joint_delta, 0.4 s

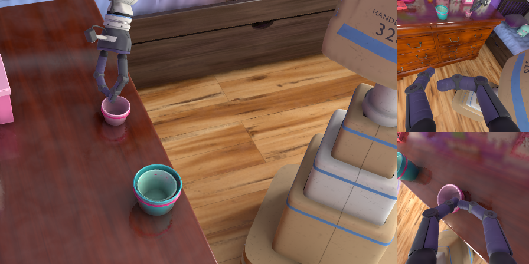R joints 114 82 -114 70 -51 21 -162, 471 -605 44, 63 18 -76, -22 -89 -40, 0, tips 0 -15 148, 0 -3 138. L joints 90 48 -40 133 -73 19 -141, 323 92 231, 19 -77 -61, -89 -39 22, 20, tips 0 -28 103, 0 -65 147. Torso joints 483. Camera 1360 -111 1023, -66 -20 -73, -39 92 10

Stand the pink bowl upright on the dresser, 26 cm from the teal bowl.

R497499499499503501501512t500494499i500509507 L500500500500500500500501t500500502i500500500
